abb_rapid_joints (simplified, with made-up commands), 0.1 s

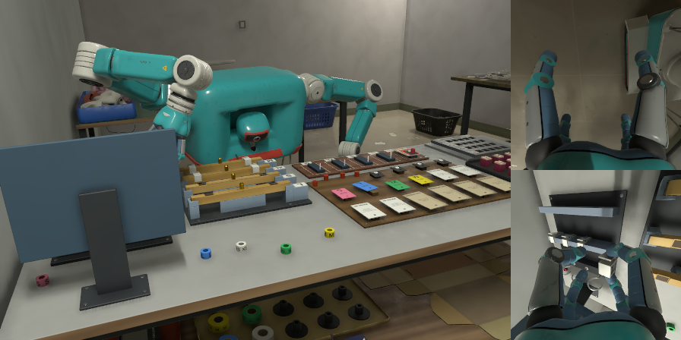R joints 120 80 -104 101 97 -105 4, 450 -438 957, -8 -46 -88, 81 48 -33, 43, tips 0 -27 123, 29 0 124, 0 29 123, -27 0 123. L joints -6 84 -51 134 -147 55 8, 147 398 545, 0 0 -100, 55 -83 0, 126, tips 0 73 123, 73 0 123, 0 -73 123, -73 0 123. Torso joints 285. Base. Camera 1358 -677 1241, -83 45 -33, 49 87 -4
T_ROB_R: MoveAbsJ [120.3,79.8,-104.3,101.4,96.9,-105.4,4.1], v10, fine, tool0;
T_ROB_R: g_MoveTo 42.7;
T_ROB_R: Set_thumb [0.0,-27.3,123.2];
T_ROB_R: Set_index [28.8,0.0,124.0];
T_ROB_R: Set_middle [0.0,28.8,123.3];
T_ROB_R: Set_ring [-27.3,0.0,123.0];
T_ROB_L: MoveAbsJ [-6.4,83.9,-51.4,134.0,-147.5,55.0,7.6], v10, fine, tool0;
T_ROB_L: g_MoveTo 126.1;
T_ROB_L: Set_thumb [0.0,72.7,123.1];
T_ROB_L: Set_index [72.8,0.0,123.1];
T_ROB_L: Set_middle [0.0,-72.8,123.1];
T_ROB_L: Set_ring [-72.8,0.0,123.1];
Set_torso [284.8];
Set_base [0.0,0.0,0.0];

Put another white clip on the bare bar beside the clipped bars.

T_ROB_R: MoveAbsJ [121.8,74.2,-105.0,106.1,101.8,-103.9,14.3], v400, fine, tool0;
T_ROB_R: g_MoveTo 40.9;
T_ROB_R: Set_thumb [0.0,-27.4,123.2];
T_ROB_R: Set_index [26.6,0.0,123.4];
T_ROB_R: Set_middle [0.0,27.7,123.5];
T_ROB_R: Set_ring [-27.2,0.0,123.0];
T_ROB_L: MoveAbsJ [-6.5,84.2,-51.2,134.3,-147.4,55.1,7.7], v20, fine, tool0;
Set_torso [283.3];
